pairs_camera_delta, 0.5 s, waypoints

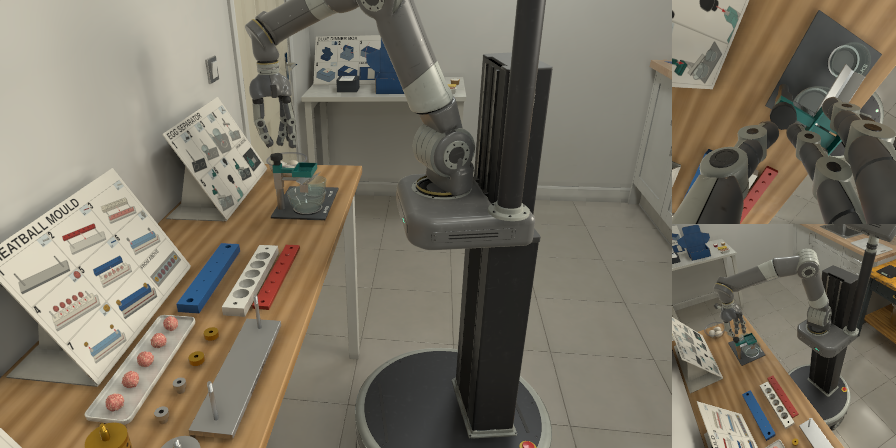R -174 -251 1533, 4 89 45, 96 -17 24, 7, tips 0 -18 186, 30 48 191, 0 13 189, -30 42 191. Base. Camera 1556, -5 -89 -45

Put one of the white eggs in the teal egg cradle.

position x=-5 y=-27 z=+31 rotation rx=-1.5 ry=-11.5 rz=-5.3 grip=+18 thumb thumb_x=+0 thumb_y=-20 thumb_z=-1 index index_x=+0 index_y=+21 index_z=-4 middle middle_x=+0 middle_y=+0 middle_z=+0 ring ring_x=+0 ring_y=+21 ring_z=-3 | base forward=+0 left=+0 turn_left=+0.0
